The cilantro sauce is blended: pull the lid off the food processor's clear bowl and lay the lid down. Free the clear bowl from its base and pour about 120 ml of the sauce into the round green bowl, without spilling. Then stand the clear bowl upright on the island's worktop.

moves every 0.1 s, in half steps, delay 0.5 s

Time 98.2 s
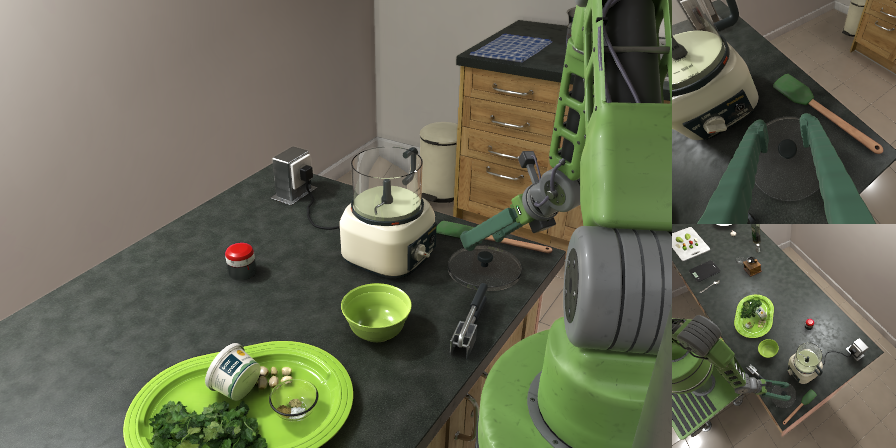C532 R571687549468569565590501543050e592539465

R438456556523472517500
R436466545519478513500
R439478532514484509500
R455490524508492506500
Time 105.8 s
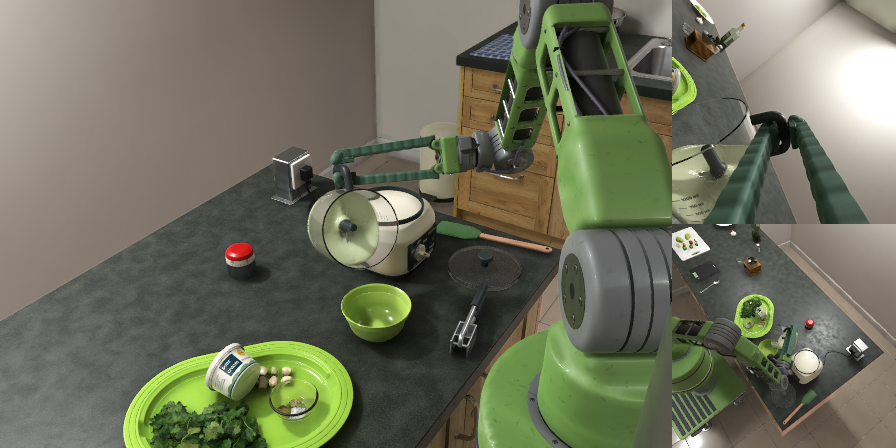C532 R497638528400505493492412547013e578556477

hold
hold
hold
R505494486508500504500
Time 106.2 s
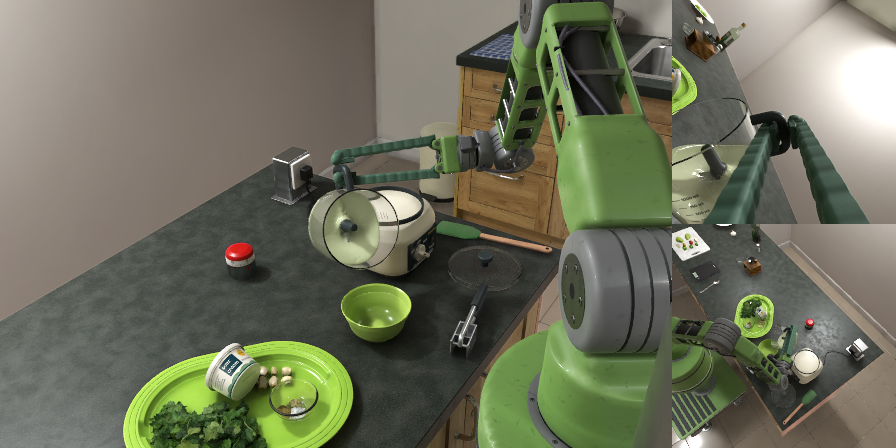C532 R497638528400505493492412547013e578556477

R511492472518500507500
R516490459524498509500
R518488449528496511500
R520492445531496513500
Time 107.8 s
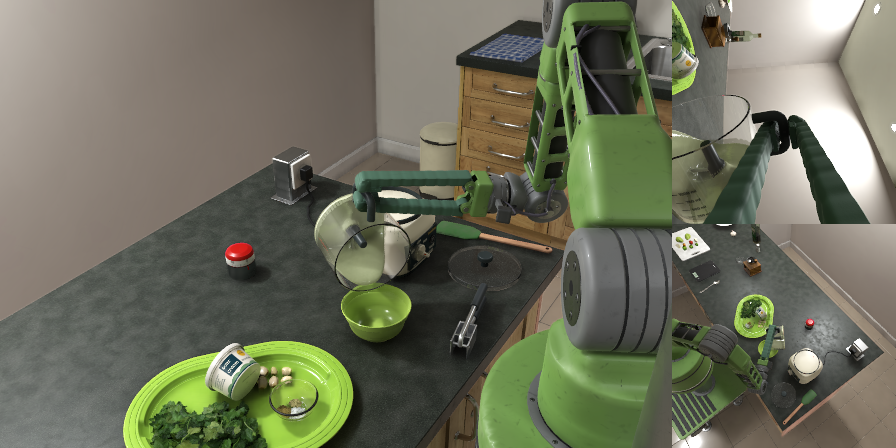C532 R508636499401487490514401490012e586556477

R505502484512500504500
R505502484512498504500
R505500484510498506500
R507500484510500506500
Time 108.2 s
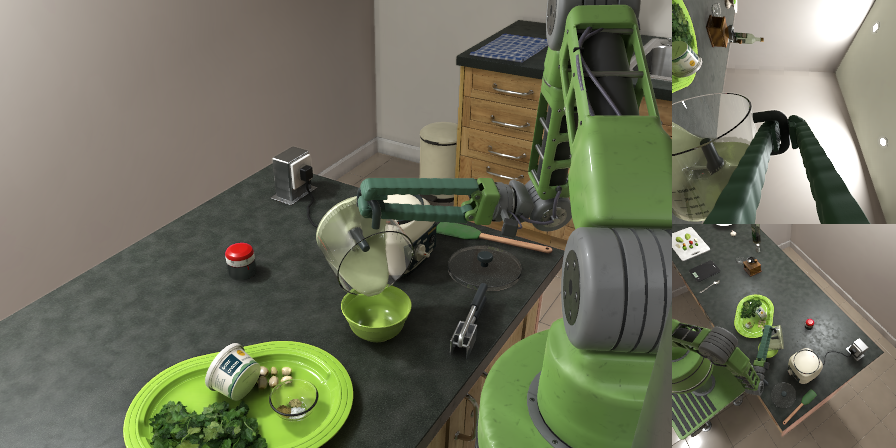C532 R510637496402484488517403483012e587558478

R507502484512500504500
R505502484512500504500
R505502486512500506500
R505504486510500506500
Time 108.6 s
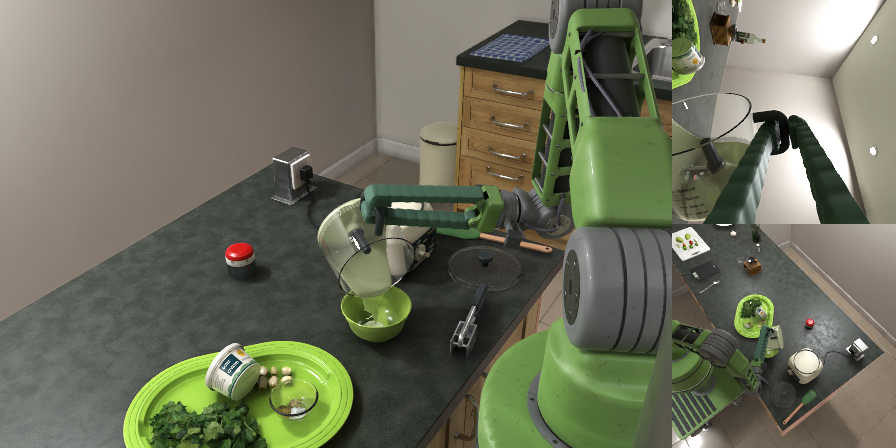C532 R511638492403482487521406474012e588559478

R507504484510498504500
R507502484512498504500
R505502486512500506500
R505504486512500506500
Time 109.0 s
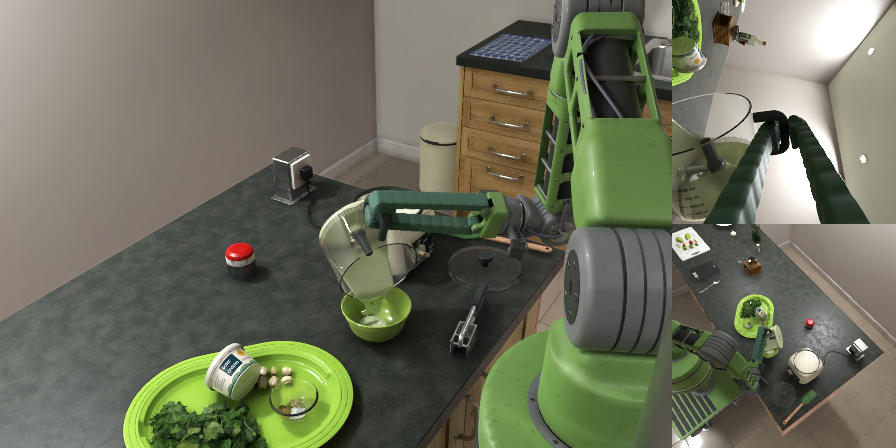C532 R512638489403481486523408468012e590561479

R505504484512500504500
R505504484512500504500
R505504484510500506500
R505506486512498506500
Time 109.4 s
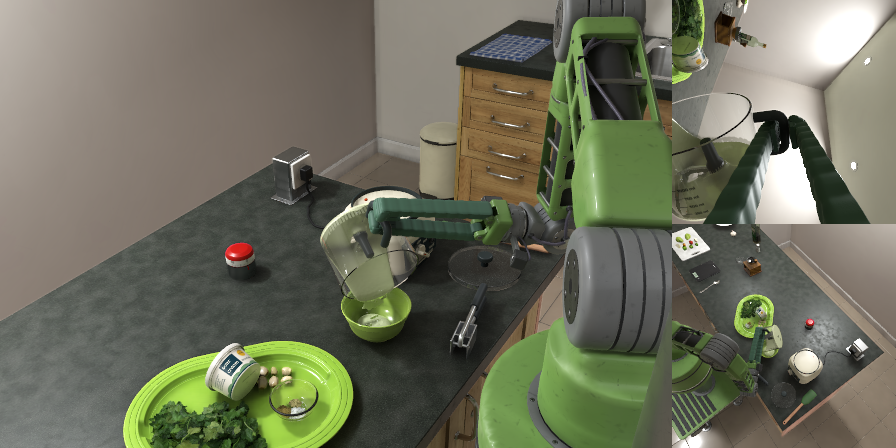C532 R514640485404479484526411461012e591563479

R505506486514498505500
R507508482514500505500
R509510478516500505500
R511514474520500507500
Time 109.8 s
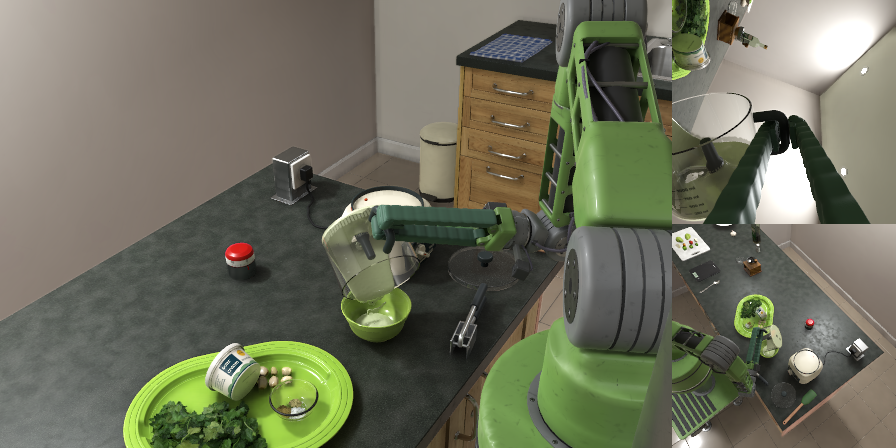C532 R515641481404477483529416454012e592565480

R511518472522500509500
R511520470522500509500
R513522469524498509500
R513524469526498509500
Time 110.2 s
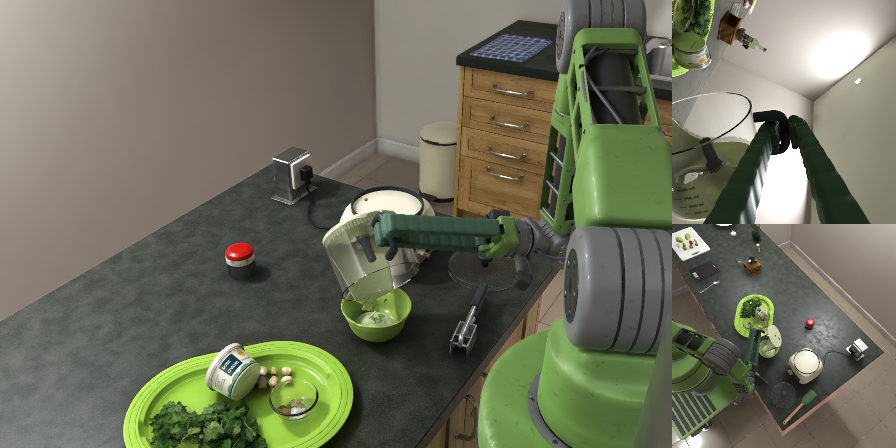C532 R517643478405475481531421447012e593568481

R511526472526500511500
R511528472526500511500
R511530472526500509500
R509528476524500507500
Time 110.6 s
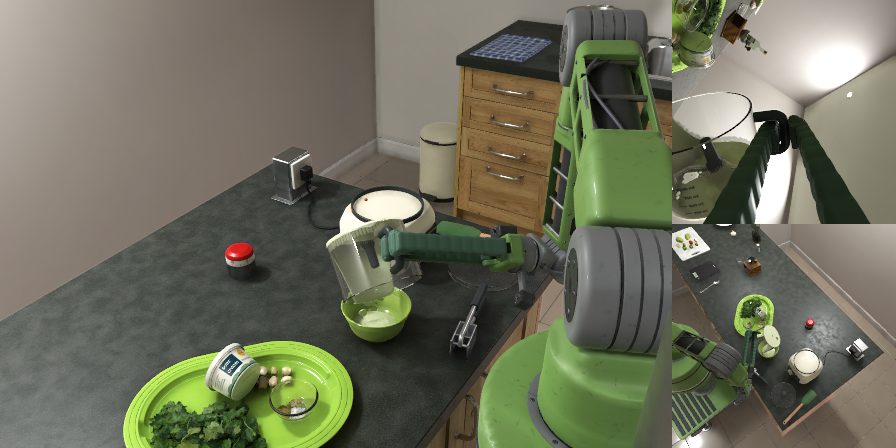C532 R519647472407473477536432436013e595575483

R507522480520498507500
R504512488514498503500
R500504496506500502500
hold
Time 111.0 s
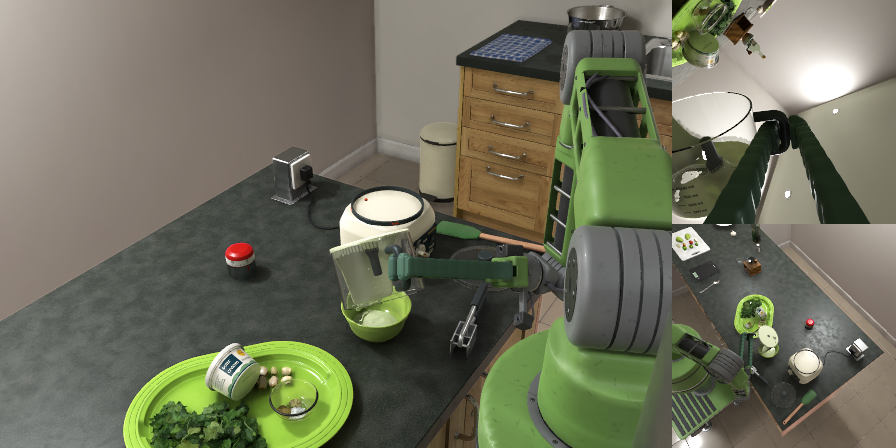C532 R522654465409470471541448425013e597583484

hold
hold
hold
R500438500504500502500
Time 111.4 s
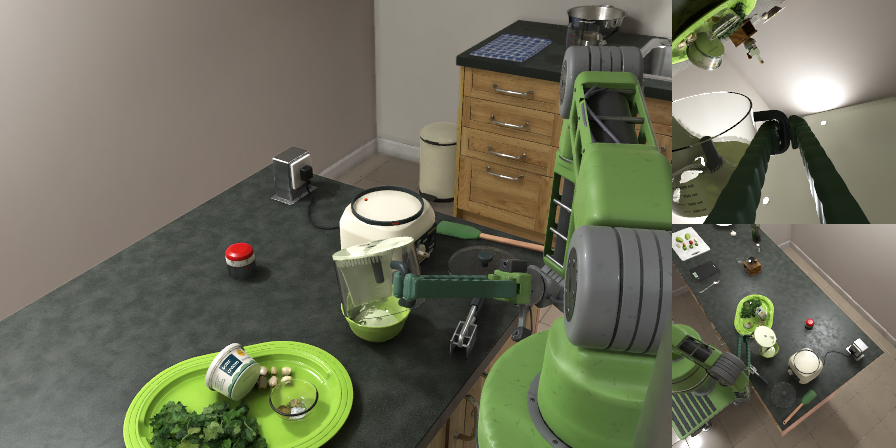C532 R523658462410471468542458420013e597586485

R500378500
R500364498
R500396500
R500508502
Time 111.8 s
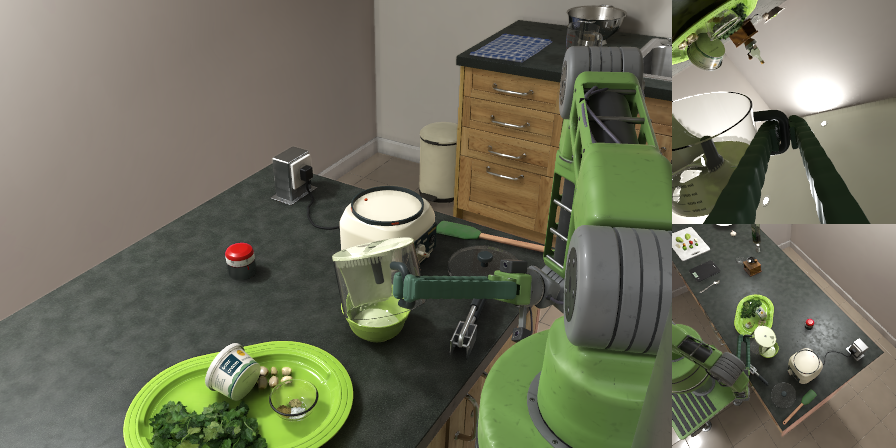C532 R523658462410471468542458420013e597586485

R502620502
R500624502
R498512498
R500412494
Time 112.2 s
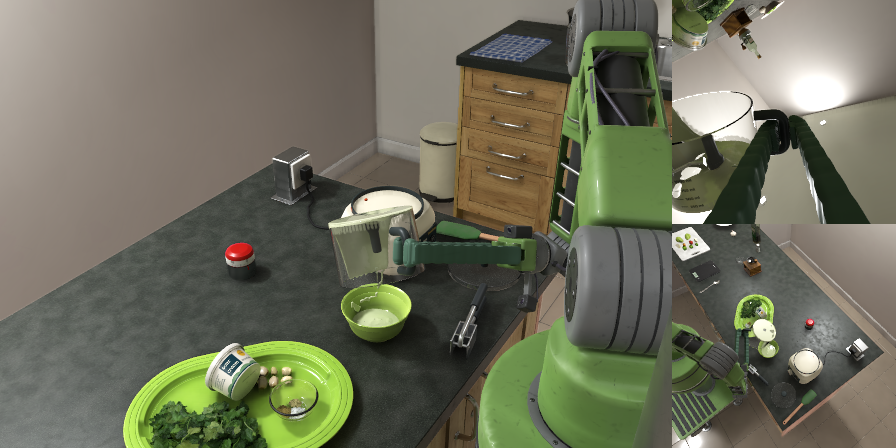C532 R523633462409473468541458419012e596560477

R502380498
R502428502
R498544502
R500638500
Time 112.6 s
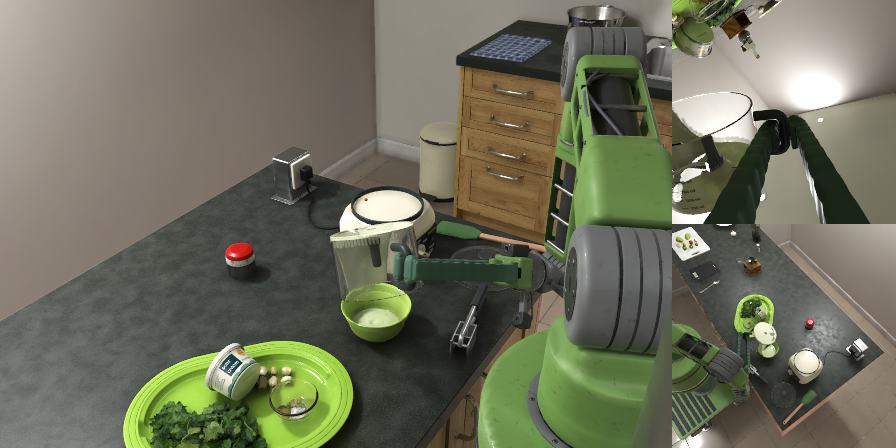C532 R523649462411469468543458420013e596579484

hold
R498474498
R500396494
R502382498
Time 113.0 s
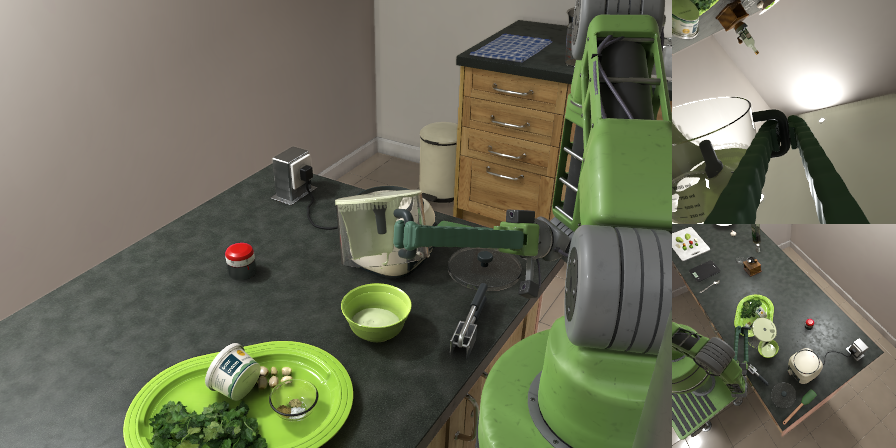C532 R523635462410472468542459419010e596566480

R500460504
R498582500
R500644500
R500560502
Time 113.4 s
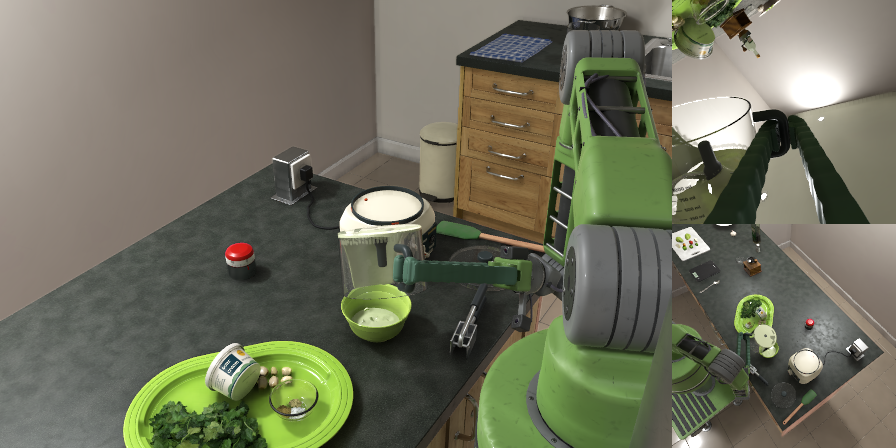C532 R523644461410470468542458420011e596568480

R498442496
R500386494
R502394500
R500494504
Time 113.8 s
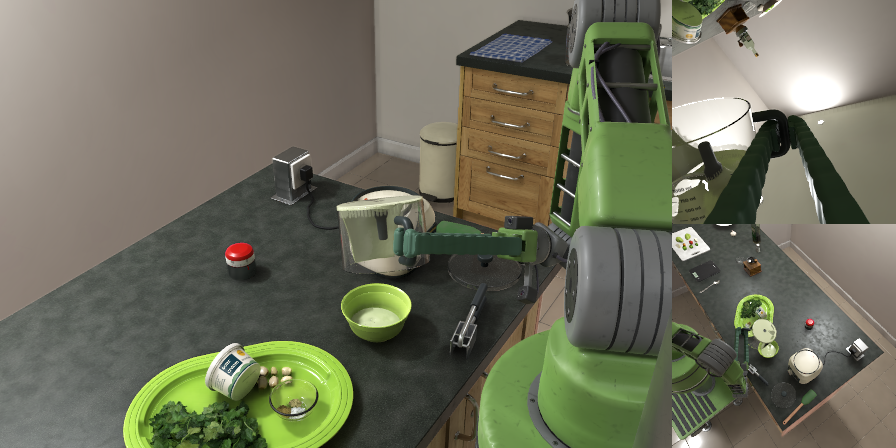C532 R523646462411470467543459420010e596580484

R500610500
R500648502
R500598500
R498538494
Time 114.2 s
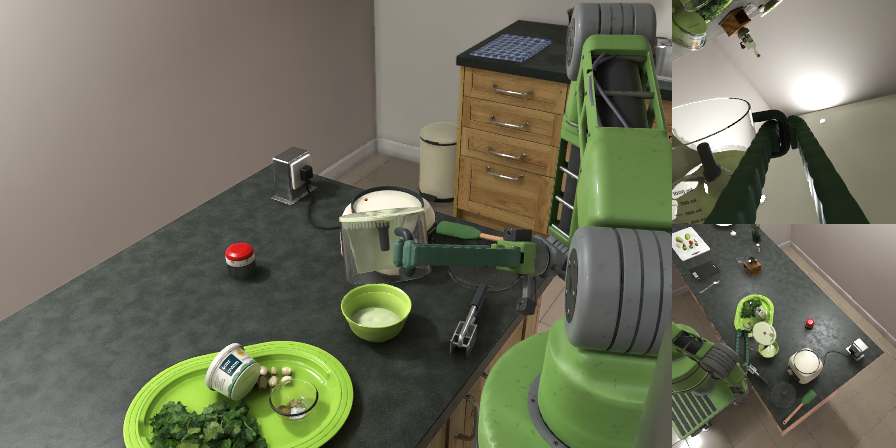C532 R523633462409472468541458419010e596560477

R500508498
hold
R500498500
hold
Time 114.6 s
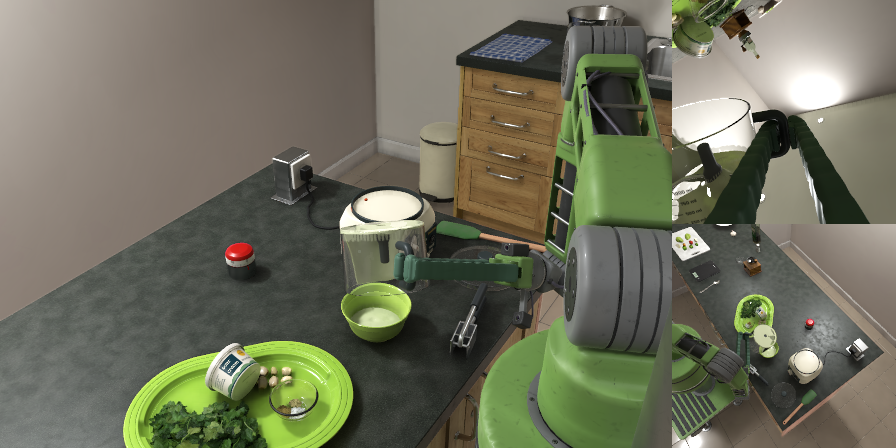C532 R523656462411468468544458420010e596587485

hold
hold
hold
hold
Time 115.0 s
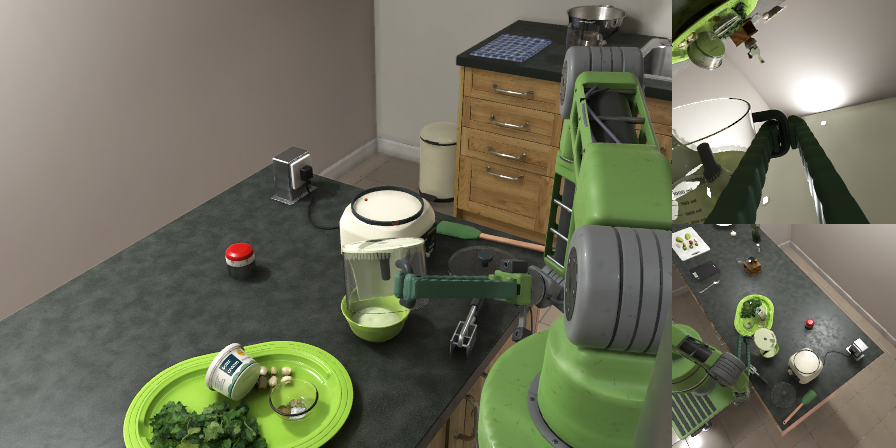C532 R523658462410470468543458420010e597586485

hold
hold
hold
hold
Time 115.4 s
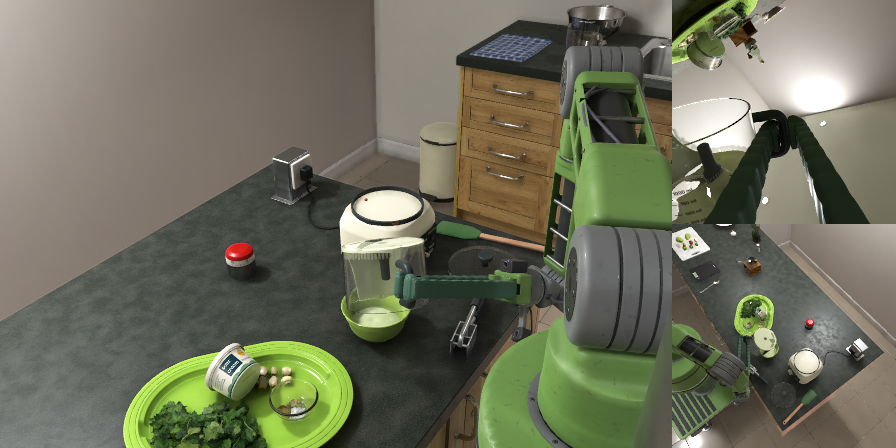C532 R523658462410470468542458420010e597586485

hold
hold
hold
R496488508496500498500
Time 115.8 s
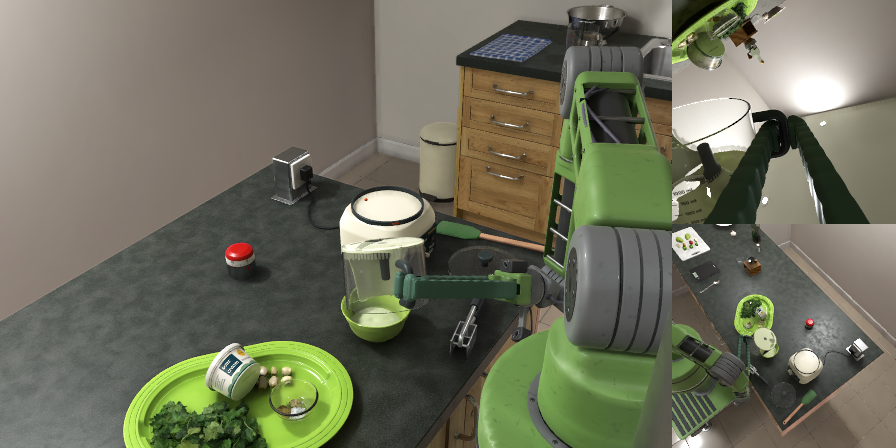C532 R523658462410470468542458420010e597586485

R493474518486500495500
R489464528480500491500
R485460535474500489500
R483458539472500489500
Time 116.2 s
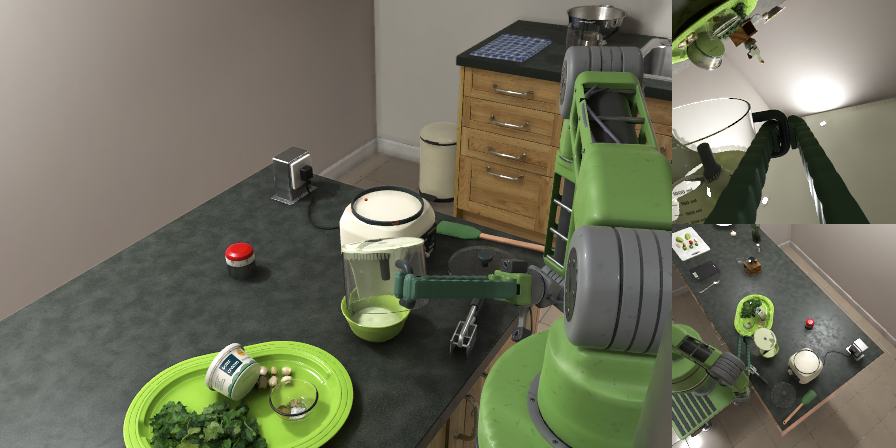C532 R523658462410470468542458420010e597586485

R484460541472502491500
R484464543472502489500
R482468545470500489500
R482470545470500489500
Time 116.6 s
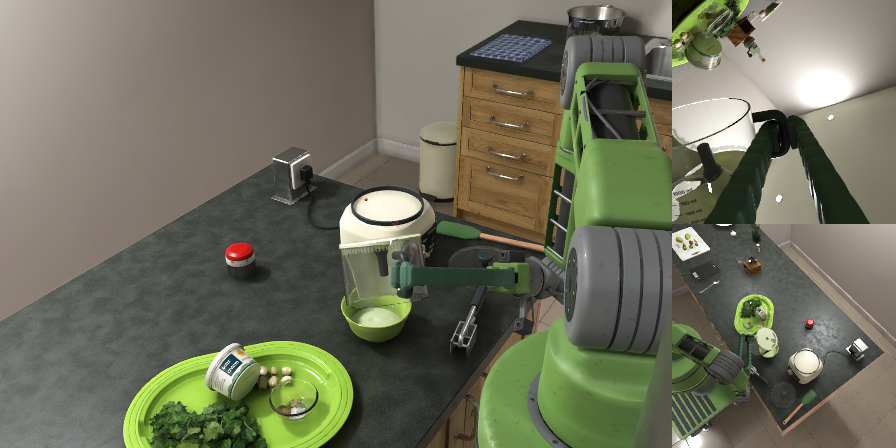C532 R521652467408472472539444427010e596578483

R480474547472502489500
R480476549472502489500
R480480551472502489500
R480484553470502489500
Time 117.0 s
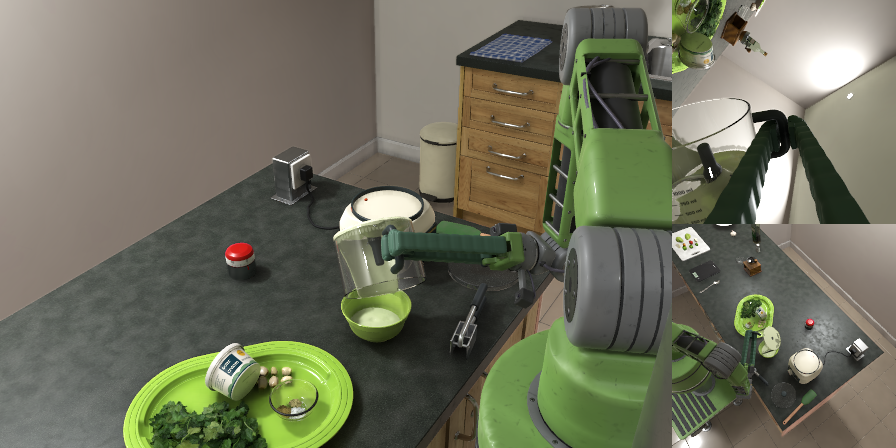C532 R517643477405476479532422446010e593568481

R480486553470502489500
R478488555470502489500
R478490557470502489500
R478494555469502487500
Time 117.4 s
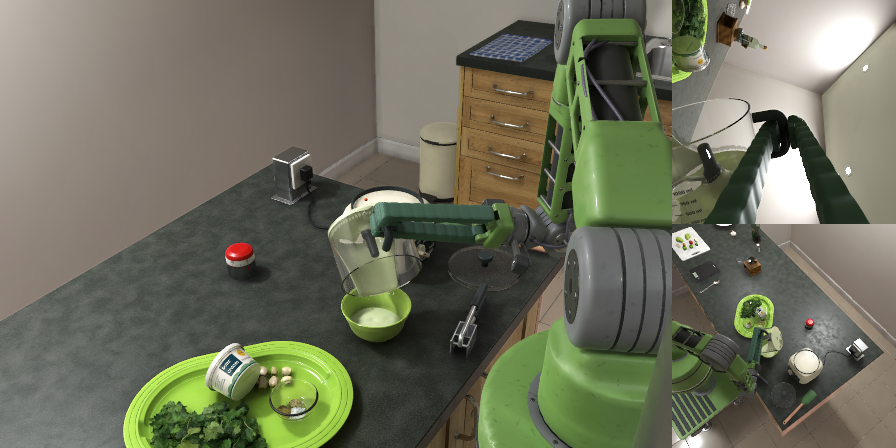C532 R513639487403480484524410465010e589560479

R478494555469502487500
R478494555469504487500
R478498553469504487500
R480500551469502487500
